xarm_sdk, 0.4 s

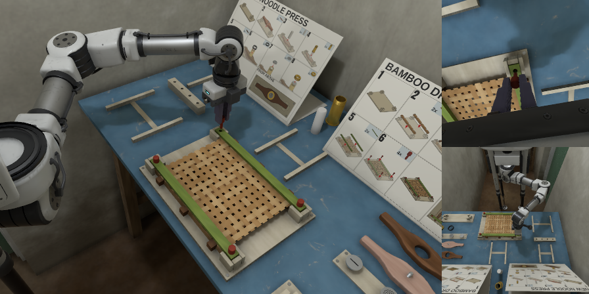R 750 91 98, 0 0 -100, 100 0 0, 14. Base. Camera 256 -480 739, 46 53 -71, 79 -61 7
arm.set_servo_cartesian([749.8, 90.7, 98.4, -179.8, -0.2, 90.2])
arm.set_gripper_position(112)
base.move(0.0, 0.0, 0.0)

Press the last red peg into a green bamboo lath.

arm.set_servo_cartesian([749.8, 91.0, 88.1, -180.3, -0.2, 90.2])
arm.set_gripper_position(3)
base.move(-0.1, 0.0, 0.0)
